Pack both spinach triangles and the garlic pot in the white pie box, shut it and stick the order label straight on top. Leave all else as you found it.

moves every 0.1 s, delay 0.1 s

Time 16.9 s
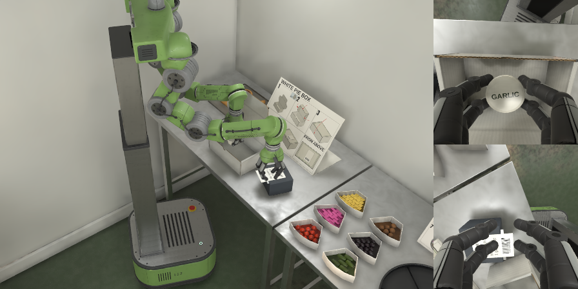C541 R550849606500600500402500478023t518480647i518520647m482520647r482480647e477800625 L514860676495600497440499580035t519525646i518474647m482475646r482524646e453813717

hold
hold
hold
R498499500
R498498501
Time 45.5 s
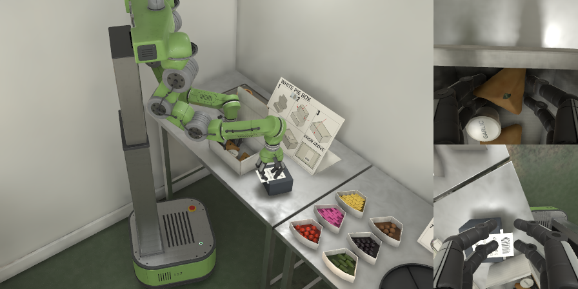C541 R550848606500600500402500478023t518480647i518520647m482520647r482480647e477800625 L511885692500600500580500560063t519540647i518461647m482460647r482539647e441818724

L499500500i500495500m500496499r500501500
Lt500498500i500497500r500499500
Li500499500m500499500r500498500
Li500501500m500501500
Li500502500m500502500
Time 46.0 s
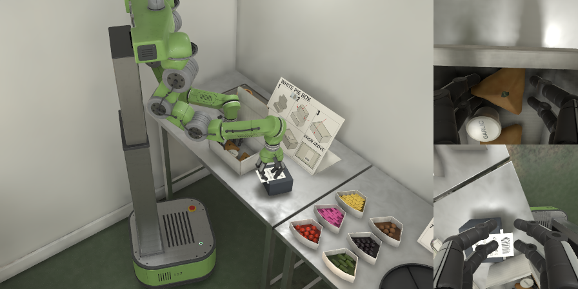C541 R550848606500600500402500478023t518480647i518520647m482520647r482480647e477800625 L511885692500600500580500560072t519542646i518454646m482455646r482542646e441818724

Li500503500
L499497500i500503500m500503501
L499488500i500503500
L499476501
L499460501i500502500m500502500
L500450500m500501500
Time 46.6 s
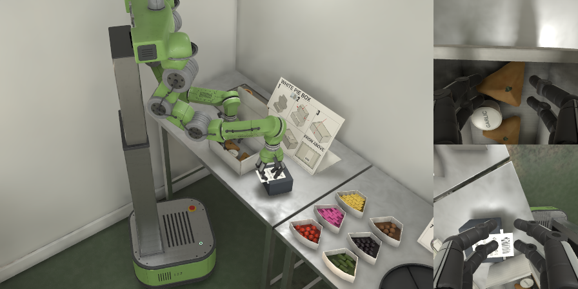C541 R550848606500600500402500478023t518480647i518520647m482520647r482480647e477800625 L511878692500600500580500560068t519542646i518458647m482458647r482542646e441817724

L500450500
L499459500
Re500501500 L499475500e504488498
hold
hold
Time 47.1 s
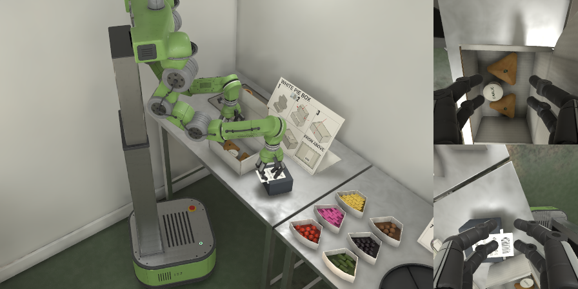C541 R550848606500600500402500478023t518480647i518520647m482520647r482480647e477800625 L511858692500600500580500560068t519542646i518458647m482458647r482542646e443812724

hold
hold
B497495505
B491486513
L498499499 B484476522
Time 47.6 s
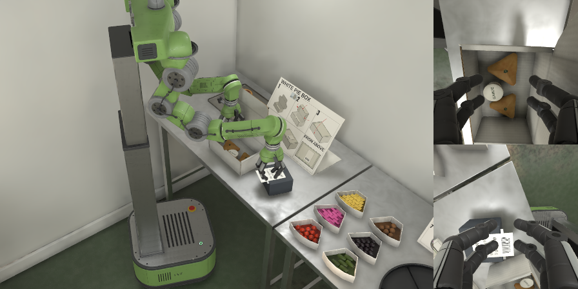C541 R550848606500600500403500478023t518480647i518520647m482520647r482480647e477800624 L511858692500600500580500560068t519542646i518458647m482458647r482542646e442811723

B478467530
B473459537
B468452543
B466447547
B465444550
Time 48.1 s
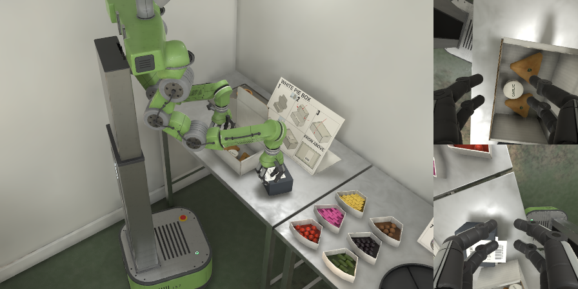C541 R549848598500600500406500465023t518480647i518520647m482520647r482480647e475800609 L499858679500600500571500570068t519542646i518458647m482458647r482542646e429811704

B464442552
B464443552
B466446549
B469451545
B473457539
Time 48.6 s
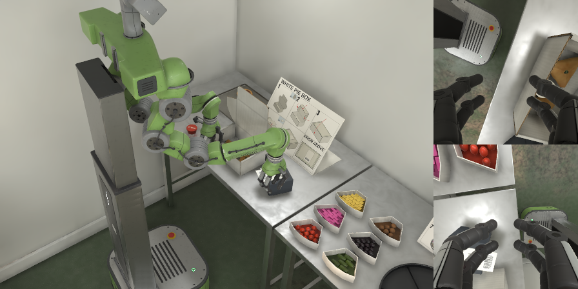C541 R551848588500600500414500448023t518480647i518520647m482520647r482480647e476800585 L487858657500600500557500582068t519542646i518458647m482458647r482542646e413811669

B477465532
B482474524
B489484515
B495493507
hold
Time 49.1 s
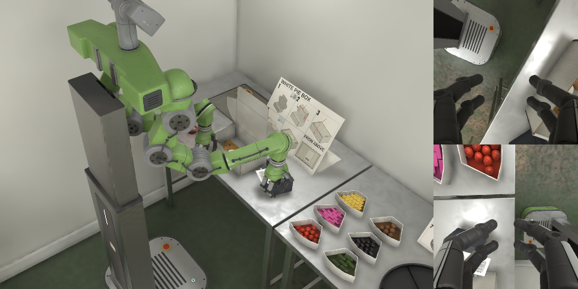C541 R553848582500600500420500440023t518480647i518520647m482520647r482480647e478800571 L483858646500600500549500587068t519542646i518458647m482458647r482542646e407811648

hold
hold
hold
hold
hold
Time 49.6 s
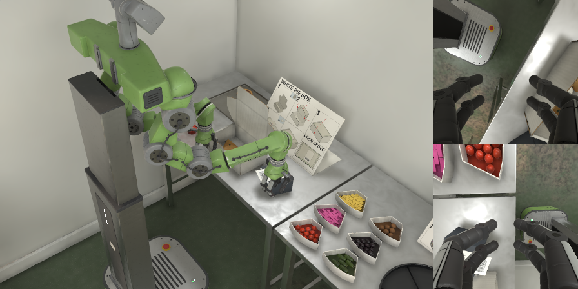C541 R553848584500600500420500440023t518480647i518520647m482520647r482480647e478800571 L483858647500600500549500587068t519542646i518458647m482458647r482542646e407811648

hold
hold
hold
R500494515 L502494513500501500500t500494500i500506500m500506500r500494500
R501488530 L506487526500503500500t500489500i500511500m500511500r500489500
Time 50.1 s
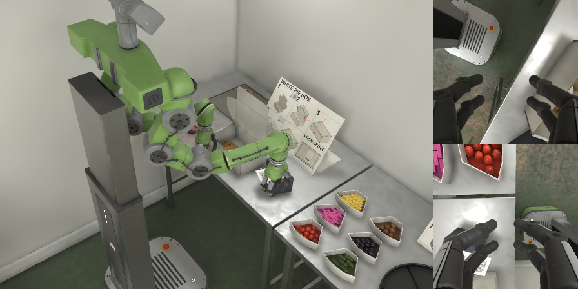C541 R553848584500600500420500441023t518480647i518520647m482520647r482480647e478800571 L483858647500600500549500587067t519542646i518458647m482459647r482542646e407811648

R502483545 L511481539500505499500t500488500i500512500m500512500r500488500
R503482554 L513478548500506499500t500488500i500512500m500512500r500488500
R504480560 L514475553500506499500t500488500i500512500m500512500r500488500
R504479561 L514475554500506499500t500499500i500503500m500503500r500497500
R503479560 L514475554500506499500t500498499i500504499m500505499r500496499
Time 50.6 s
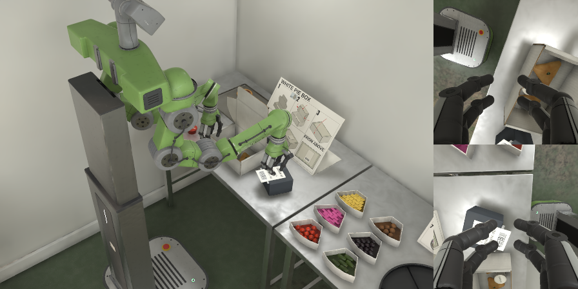C541 R555840610500600499420499440023t518480647i518520647m482520647r482480647e486796578 L490847670501600499557500582031t519523646i518476647m482476647r482525647e416806650

R503479559501500499500 L514475554500506499500t500497500i500504500m500504500r500496500
R503479559 L513475553500505499500t500497500i500504499m500504499r500497499
R504478560 L513475553500505499500m500503499r500498500
R504478558 L515474553500506499500i500499500m500501500r500501500
R503478556 L517474552501507499500t500498500i500502500m500503500r500498500
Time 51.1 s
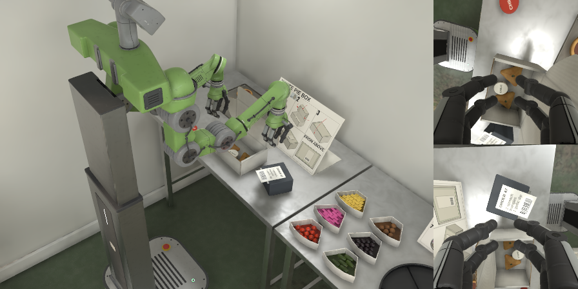C541 R557829642500600499420500440023t518480647i518520647m482520647r482480647e498788594 L497835699502600497565501576026t519522646i518480646m482480646r482522646e430796662

R503483549 L522475547502509500500i500500501m500500501r500499501
R502491539 L527476540502511500500i500502500m500502500r500498500
R501503522 L529482531503512501500t500498500i500503500m500502500r500497500
R500513507 L526491523503510501500t500500501i500500501m500499500r500499500
R500511499 L517503511502507500500t500501500i500499500
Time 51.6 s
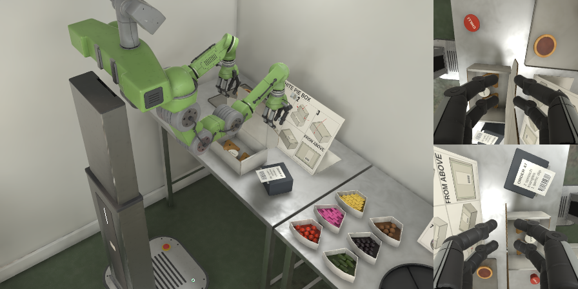C541 R559825662500600499420499440023t518480647i518520647m482520647r482480647e505780610 L511824721500600498578501563022t519519646i518481646m482482646r482519646e447781678

L506512502
R499499497 L500511498
L499504498
hold
hold
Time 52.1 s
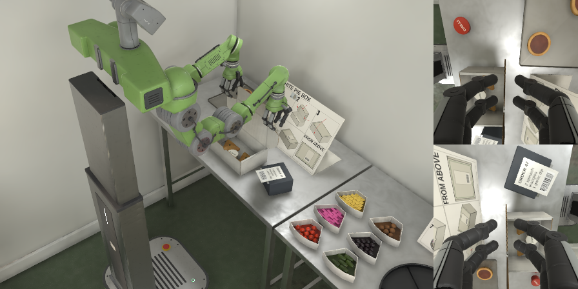C541 R559827662500600500420500440023t518480647i518520647m482520647r482480647e505783609 L514827723500600499580500559024t519520646i518480646m482480647r482519646e451781680

hold
hold
L499499498
R499499498 L498499497
hold
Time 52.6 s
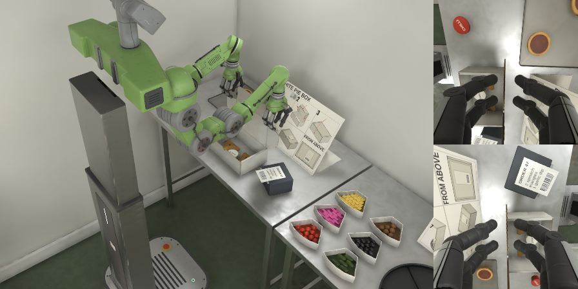C541 R559827662500600500420500440023t518480647i518520647m482520647r482480647e505783609 L514827723500600499580500559024t519520646i518480646m482480647r482519646e451781680

hold
hold
R499506499 L500505499
R499512499 L500512499
R499517499 L499518499
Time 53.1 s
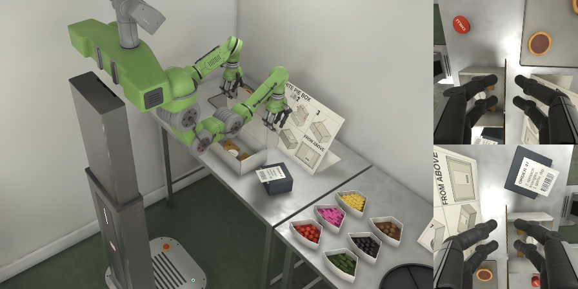C541 R559829662500600500420500440023t518480647i518520647m482520647r482480647e505783609 L514829723500600499580500560024t519520646i518480646m482480647r482519646e451782680

R499519499 L499519500
R499516499 L498516499
R499511499t500503500i500497500m500497500r500503500 L499511499t500498500i500502500m500503500r500498500
R499505499t500505500i500494500m500494500r500506500 L499505499t500496500i500504500m500505500r500496500
Rt500505500 Lt500496500m500505500r500496500
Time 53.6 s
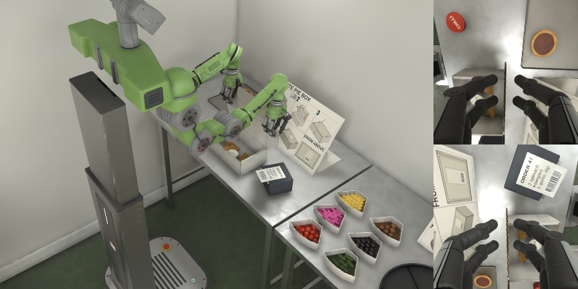C541 R559837662500600500420500440020t518482647i518519647m482519647r482481647e504787609 L514837723500600499580500560023t519519646i518481646m482481647r482519646e450786680

Rt500505500i500494500m500494500r500506500 Lt500496500i500504500m500505500r500496500
Rt500505500i500494500m500494500r500506500 Lt500496500i500504500m500505500r500496500
Rt500505500i500494500m500494500r500506500 Lt500496500i500504500m500505500r500496500
Rt500505500i500494500m500494500r500506500 Lt500496500i500504500m500505500r500495500
Rt500505500i500494500m500494500r500506500 Lt500496500i500504500m500505500r500495500
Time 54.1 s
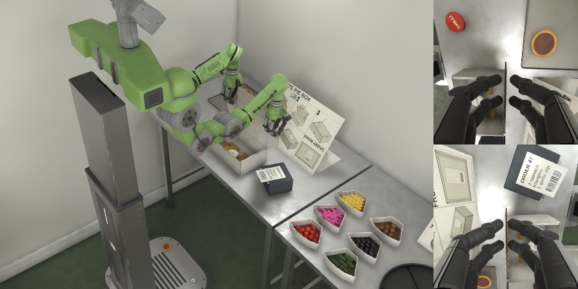C541 R559837662500600500420500440004t518490647i518510647m482510647r482490647e504788608 L514837723500600499580500560010t519513646i518487646m482489647r482513646e450787679

Rt500505500i500495499m500495499 Lt500496500i500504500m500505500r500495500
Rt500503498i500493497m500493497r500506497 Lt500496500i500504500m500505500r500495500
Rt500507495i500487493m500487493r500513493 Lt500496500i500504500m500501499r500499500
Rt500511493i500482490m500482490r500517490 Lt500501500i500504500m500500499
Rt500511495i500484492m500484492 Lt500498499i500503499m500506498r500495498
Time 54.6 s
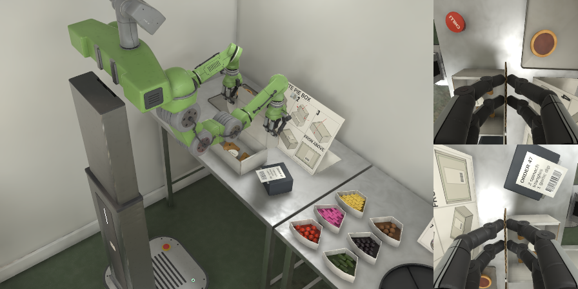C541 R559837662500600500420500440000t518492646i518507647m482507647r482493647e504788608 L514837723500600499580500559001t519508647i518491647m482492647r482509647e450786680

Lt500494497i500508496m500513495r500489495
Lt500489495i500513493m500518492r500483492
Lt500488494i500515492m500518491r500482491
R499498498500501500500 L499499499501499500500t500489495i500514493
R497499497500507500500 L497499497501493500500r500483492
R495499496500514500500 L495499496500486500500
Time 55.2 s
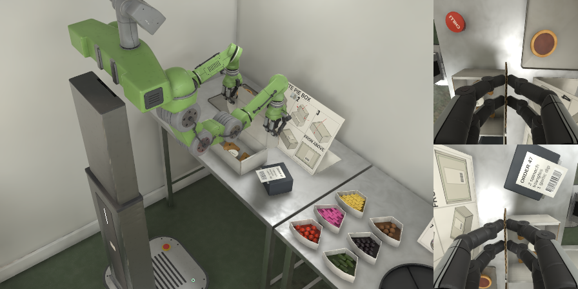C541 R559837662500600500419500441000t518493646i518506646m482507646r482493646e504788608 L514837723500600500580500560000t519507646i518493646m482494647r482507646e450787679

R492499496501523500500 L493499493500477500500
R489498495501530500500 L492499491500470500500
R487499495500534500500 L492499489500466500500
R487499497500535500500 L494499488499464500500
R487499499500536500500 L496500487499464501500
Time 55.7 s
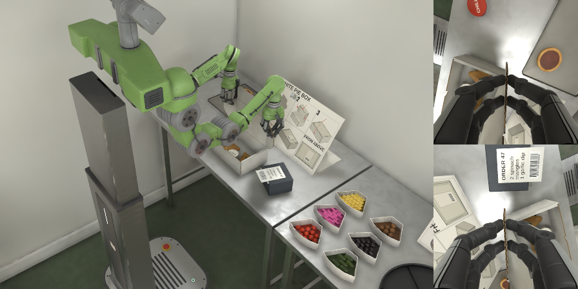C541 R555837660501600500402501480000t518492646i518506646m482507647r482494646e501792606 L511837719501600500548499588000t519508646i518494646m482493647r482507646e447790677

R487499501501536500500 L497500487500464501500
R487499502501535500500i500486493m500483492r500515493 L498500486500465499500
R486500502502534499500 L498500485501466498500
R486500502503532498500 L497500485501469497500
R486500501504529497500 L497501486501471496500
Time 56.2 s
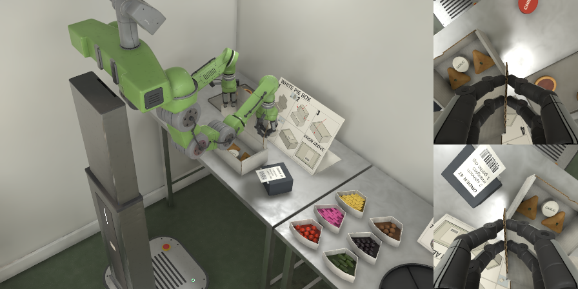C541 R549838661501600501409501542000t518492646i518506646m482507647r482493646e497796605 L510838713502600501485499599000t519507646i518494646m482493647r482507646e445796673

R485502499506526496500 L496502486502474494500
R485503498507522494500 L495504486504477492500
R483506496509519492500 L491507485505481489500
R482508493511515489500 L488509485507485486500
R481511490513510486500 L485512485509490484500
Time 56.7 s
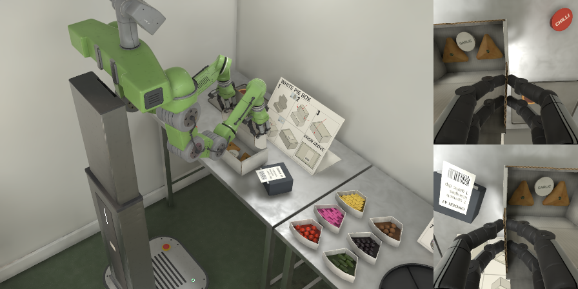C541 R542839661512599509437501578000t518492646i518506646m482507647r482493646e488806599 L508839706513599509444499583000t519507646i518494646m482493647r482507646e436806665

R482514488514505484500 L483515485511495483500
R482517488514502482500 L482518487513498482500
R483519488515500481500 L483521487514500481500
R484521488515500481500 L484523488514500481500
R486522489515500481500 L485524490514500481500
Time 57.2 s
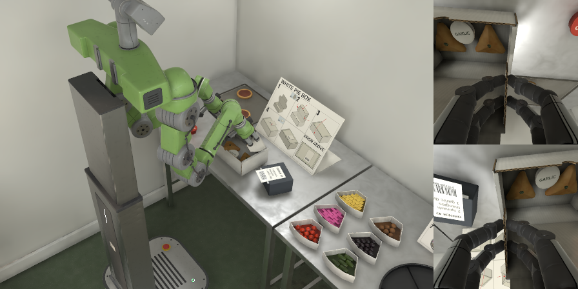C541 R533847655541586530444498583000t518492646i518506646m482507647r482493647e468820576 L500847700541586531437502577000t519507646i518494646m482493647r482507646e409819650

R488522492514500482500 L488525492513500482500
R490521493513500483500 L490523493512500483500
R493519495511500486500 L492521495511500485500
R495516497509499488500 L494518496509501488500
R497512498506499491500 L496514497506501492500
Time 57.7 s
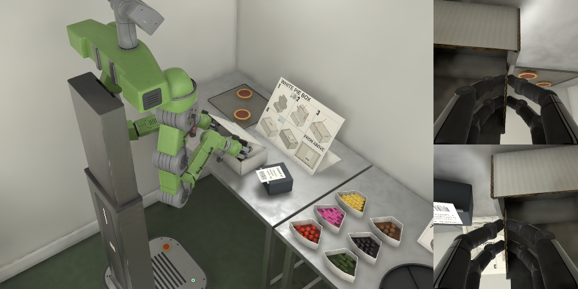C541 R528857651564561547444496582000t518492646i518506646m482507647r482493647e456821553 L495857696563561548437504578000t519507646i518494646m482493647r482506646e383819640

R497507499504500494500t500508496i500490495m500487494r500512494 L498510498504500495500t500491496i500510496m500514494r500488495
R499503500t500503498i500496498m500496498r500504498 L499505499502500497500t500497499i500503499m500505499r500496499
R500500500501500499500t500499500i500501500m500501500r500499500 Lt500501500i500499500m500499500r500501500
R500499500t500499500i500501500m500502500 L500502500t500501500m500499500
Rt500498500i500502500m500502500r500499500 Lt500502499i500498499m500498499r500501499
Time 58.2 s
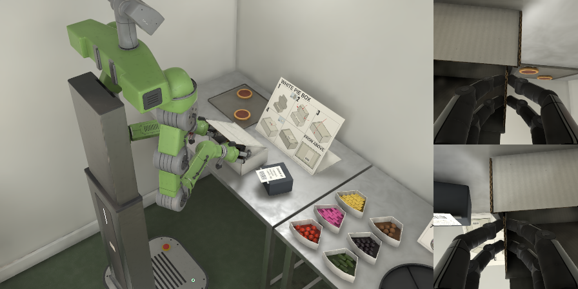C541 R527861651569552551443496582000t518491646i518507646m482508647r482492647e455820549 L494860695569552551438505578000t519509647i518493646m482492648r482508647e379818639

Rt500498500i500502500m500502500r500498500 Lt500502499i500498499m500498499r500502499
Rt500495500i500507500m500506500r500494499 Lt500505500i500494501m500493500r500506500
Rt500494500i500507500m500507500r500493499 Lt500506500i500494501m500493500r500508500
Rt500494500i500506500r500495500 Lt500506500i500495501r500506500
Rt500498500 Lt500502500i500497500r500503500
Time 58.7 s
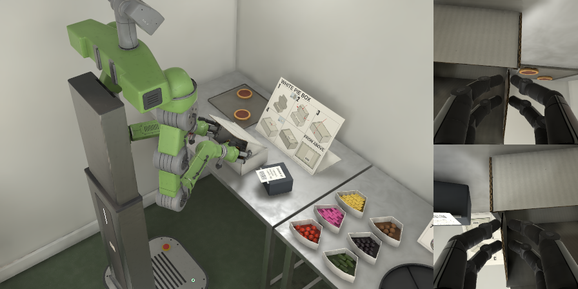C541 R527860651569552551443496582010t518486647i518511646m482512647r482487647e455820549 L494861695569552551438505578009t518514646i518489646m482487647r482512646e379818639

R499499499t500501500m500501500 L499499499t500499500i500498500
R495496496 L495495496
R489492492 L489491492
R484488487 L484488488
R482486486 L482486486
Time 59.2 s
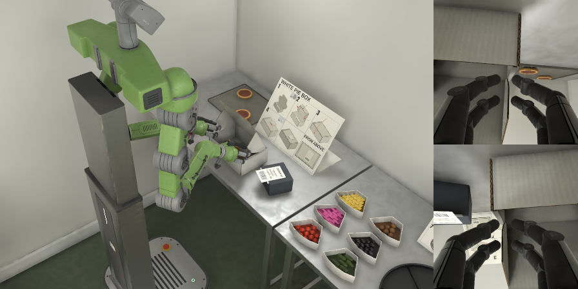C541 R525859650569552551443496582016t518484647i518516646m482516647r482484647e454820546 L492859694569552551438505578016t518516646i518484646m482484647r482516646e376817639

R485488488 L484488489
R490492492 L490492493
R495496497 L495497497
hold
hold
